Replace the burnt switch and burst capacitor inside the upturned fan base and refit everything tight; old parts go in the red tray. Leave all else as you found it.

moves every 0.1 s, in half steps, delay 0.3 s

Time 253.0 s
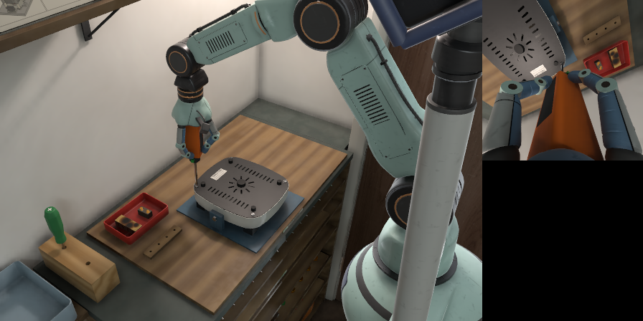C538 R471668480499600500400499509037t500474645i526503645m485523644e538568439

R498518499
hold
hold
R500518500
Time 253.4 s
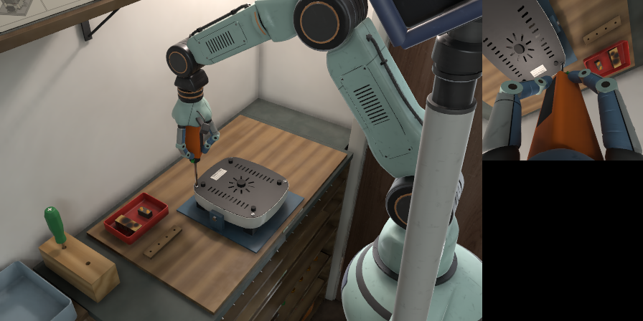C538 R471668480499600500400499509037t500474645i526503645m485523644e538568439

hold
hold
hold
R500518500
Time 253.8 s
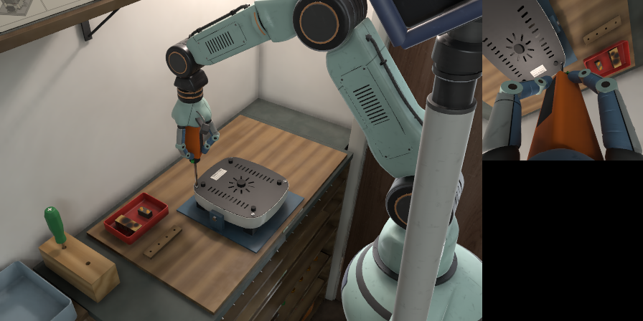C538 R471668480499600500400499509037t500474645i526503645m485523644e538568439

hold
hold
hold
Ri452485461m534464463
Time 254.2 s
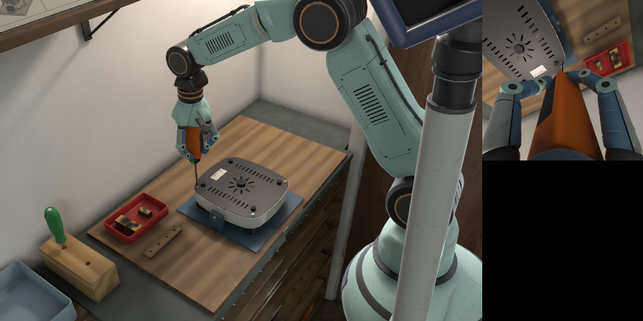C538 R471669480499600500400499509037t500474645i526503645m485523644e538568439

R501518498
hold
hold
R501512498
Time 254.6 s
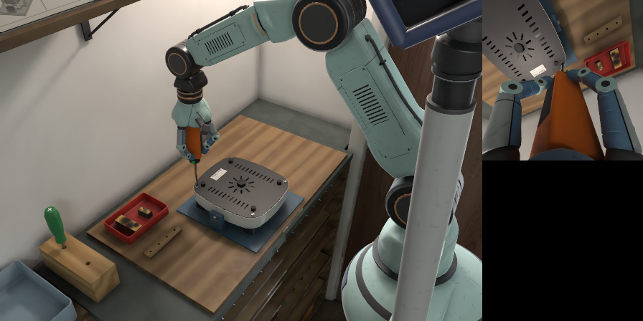C538 R471669480499600501400499507037t500474644i527501644m488525644e537568439

R501506498
R500502500
R500500500497502501500
R501500498497496501500
R499500497498492499500
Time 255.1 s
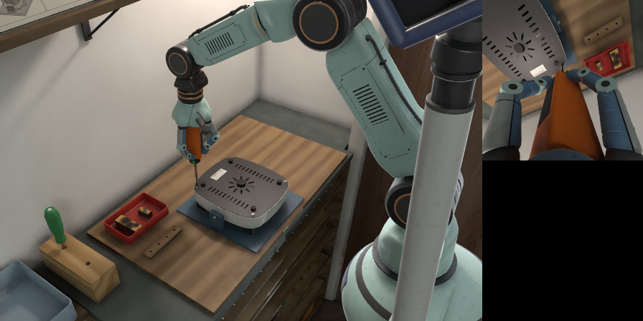C538 R471669480499600500400499508037t500474645i527501645m488525644e538568439

R499498497498494499500
R501496498
R501490498
R500484500
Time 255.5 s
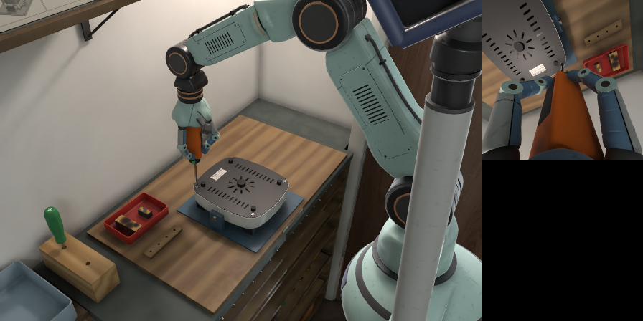C538 R471669480499600500400499503037t500474645i526501645m488525644e538568439

hold
R502494501
R500498500
hold
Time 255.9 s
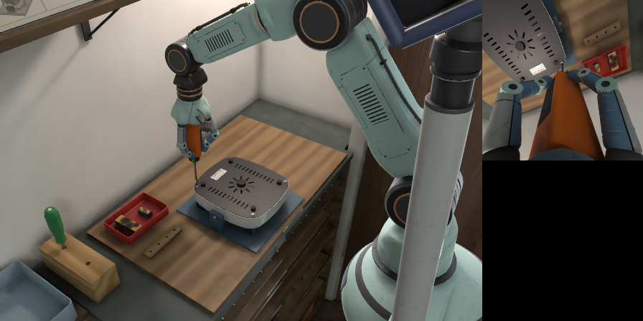C538 R471667479499600500400499503037t500474645i526501645m488525644e538568439

R500496500
R500482500500502500500i452485461m533464464
R499468497500506500500
R493470491500510500500
R481484478500514500500
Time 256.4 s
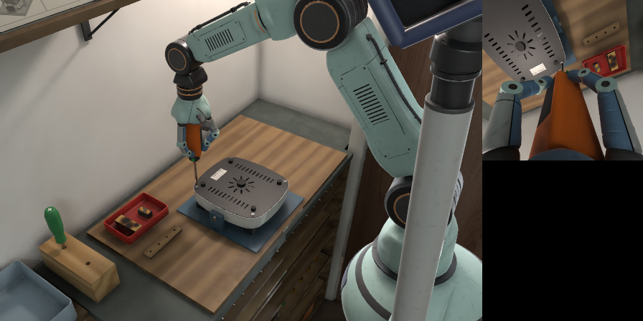C538 R471666480499600499400499503037t500474645i526501645m488525644e539567439

R461494457500514500500
R442496439500514500500
R429498423500516500500
R421498416499518502500
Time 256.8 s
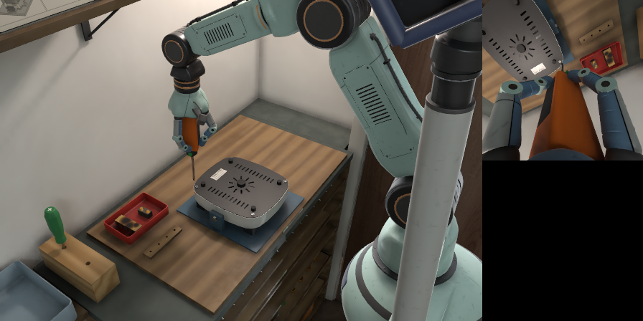C538 R467661476499600500401499512037t500474645i526501645m488525644e538567437

R418500412499520502500
R418498412497520501500
R419500411497518501500
R422502414499516502500
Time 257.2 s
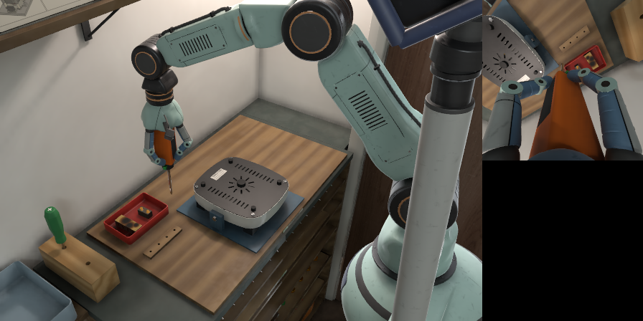C538 R452661460499600500403499524037t500474645i526501645m488525644e528572431

R426506420499514502500
R431512428499512502500
R437516435499508502500
R442520439499504502500
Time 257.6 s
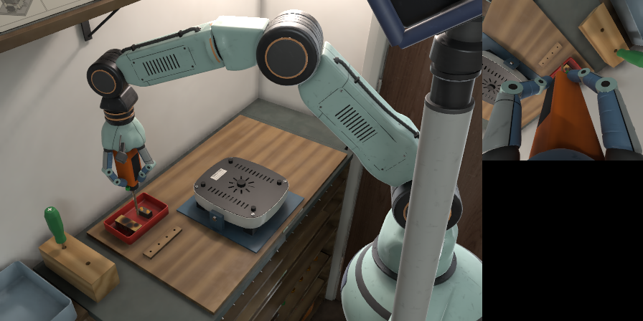C538 R434662441499600500407499537037t500474645i526501645m488525644e516582425

R448522446
R452522451500502500500
R461518461
R469516469
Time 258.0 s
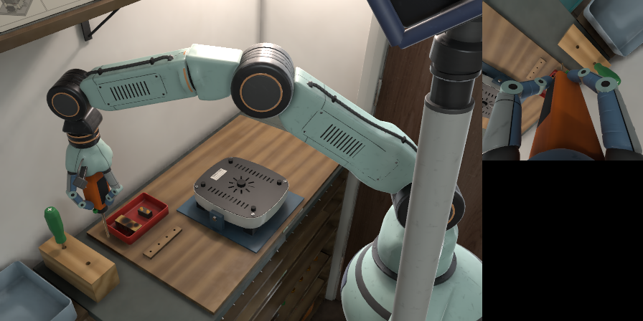C538 R421666427499600500409499541037t500474645i526501645m488525644e506595419

R481508482i453484461m533465464
R493504491
R499498497
hold
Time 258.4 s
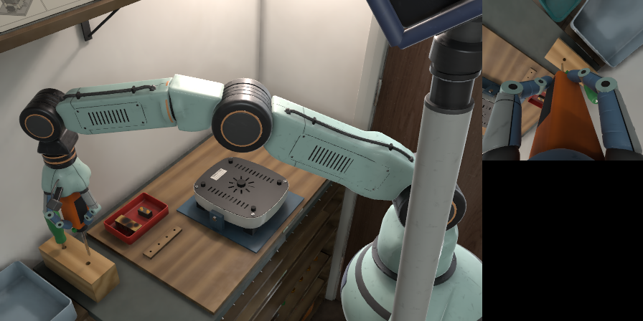C538 R413670420499600500409499542037t500474645i526501645m488525644e500607415

R500498500
hold
hold
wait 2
R502504501500508500500
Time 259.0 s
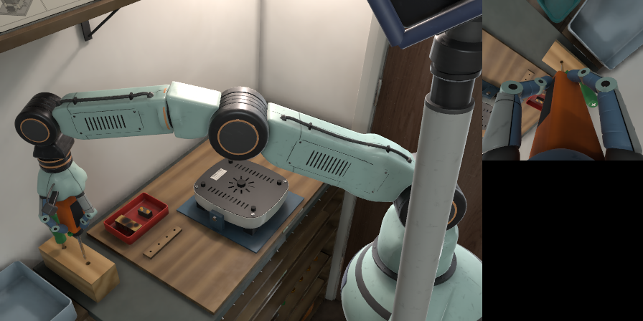C538 R412670419499600500409499542037t500474645i526501645m488525644e500607415

R501512503500516500500
R501518503500518500500
R501520503500514500500
R502524501
R502526501
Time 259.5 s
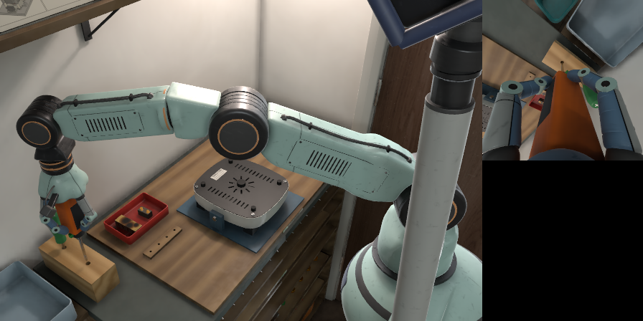C538 R412673419499600500414499550037t500474645i526501645m488525644e500607415

R500532500
R500538500
R500540500
R500536500
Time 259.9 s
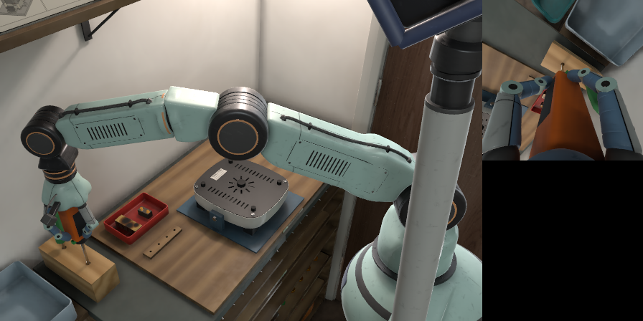C538 R412679420499600500415499553037t500474645i526501645m488525644e499608415

R500532500
R502528501
R502518501
hold
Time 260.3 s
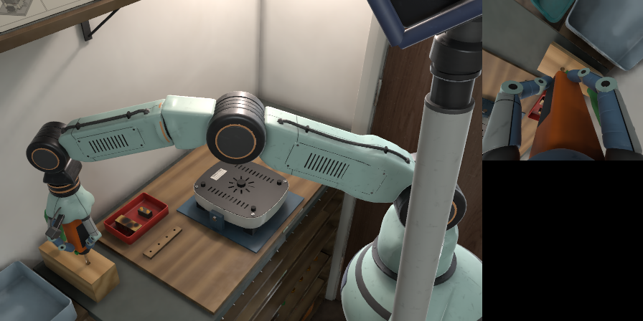C538 R412687419499600500415499553037t500474645i526501645m488525644e498610416

hold
R501498498t500529485i462485474m530475475
Rt500510496i485494494m511489494
R502498501t500499500i501500500m497500501
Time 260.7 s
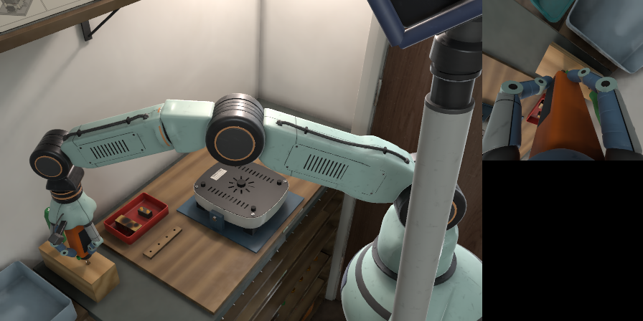C538 R412690420499600500415499553037t500474645i527501645m488525644e498611416

Rt500497500i502501500m493501502
Rt500496500i503502500m493501501
Rt500482501i515513500m476503502
Ri513518500m472504501
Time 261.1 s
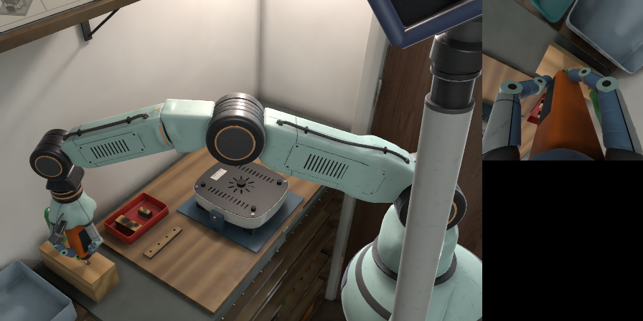C538 R412690420499600500415499553041t500472645i529502646m490527643e498610416

Rt500489501i508515501m476498501
Ri501509501m490495501
Rm498495501
Ri499502500
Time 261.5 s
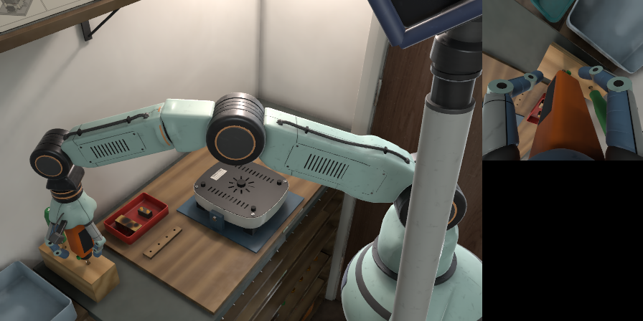C538 R413690420499600500415499553075t500455646i541518646m462529646e498610416

Rm501498500
Rm501499500
hold
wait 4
R500496500
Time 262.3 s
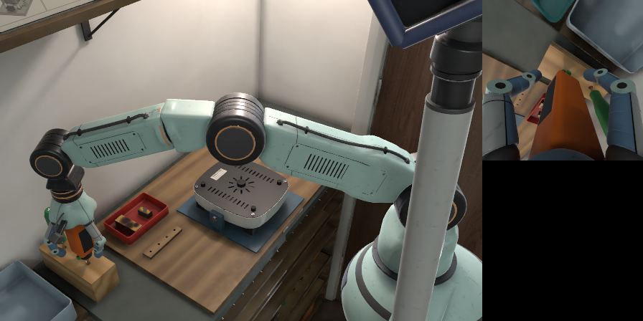C538 R413690420499600500415499553075t500455646i540522647m460523647e498610416

R500472500499500502500
R500444500
R500424500499500502500
R500412500499500502500
R500412500501500503500
R502416501500500504500
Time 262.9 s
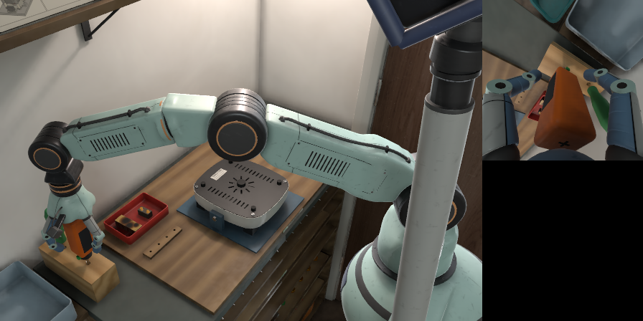C538 R413682420498600500415498553075t500455646i540522647m461523647e500606416

R515436506
R533454515
R554476527
R572490536
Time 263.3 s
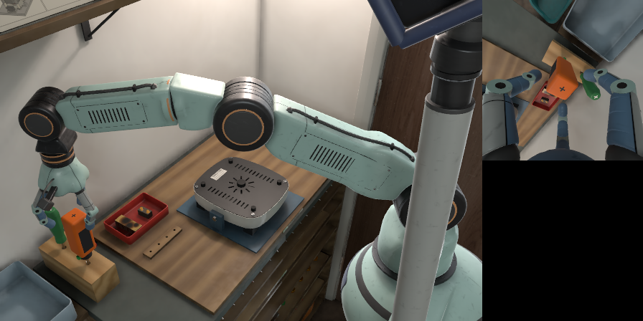C538 R413663420495600500415496553075t500455646i540522647m461523647e503599416

R585496541
R591496542
R592496544
R590498544
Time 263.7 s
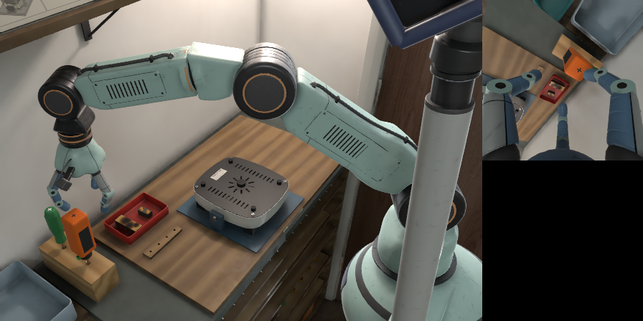C538 R426659426495600500415496553075t500455646i540522647m461523647e516581419

R576498536
R558498527
R531500514
hold
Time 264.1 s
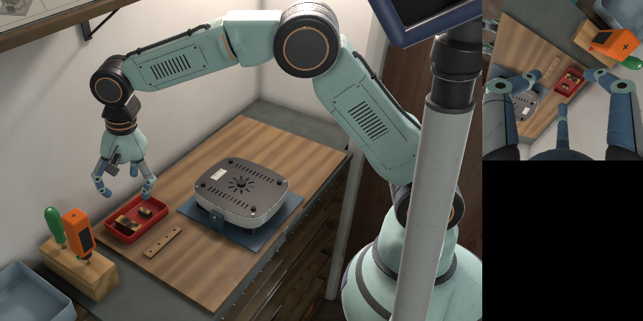C538 R445658435495600500415495553075t500455646i540522647m461523647e531568422

hold
hold
R500500500
hold
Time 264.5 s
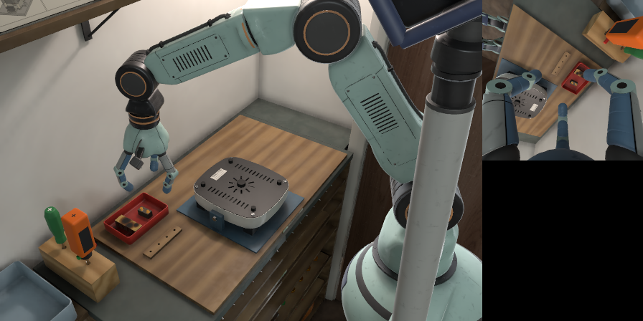C538 R451658437495600500415496553075t500455646i540522647m461523647e534566423

hold
hold
hold
hold
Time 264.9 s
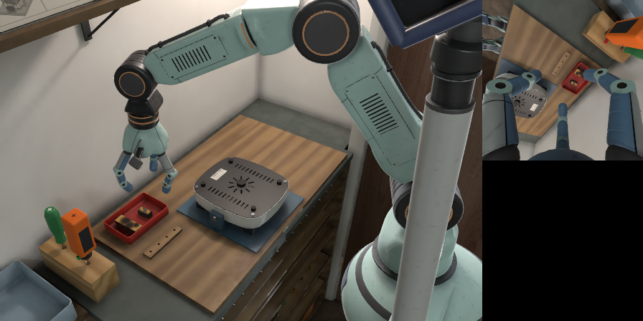C538 R451658437495600500415496553075t500455646i540522647m461523647e534566423

hold
hold
hold
hold
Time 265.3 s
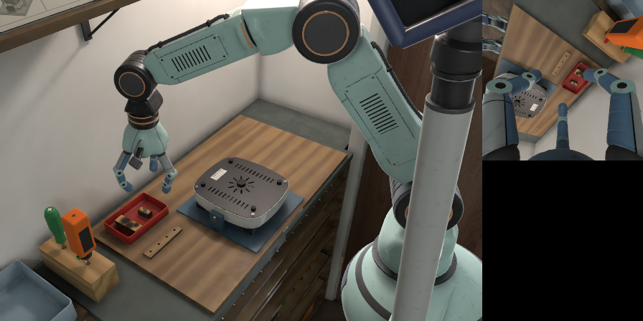C538 R451658437495600500415496553075t500455646i540522647m461523647e534566423

done
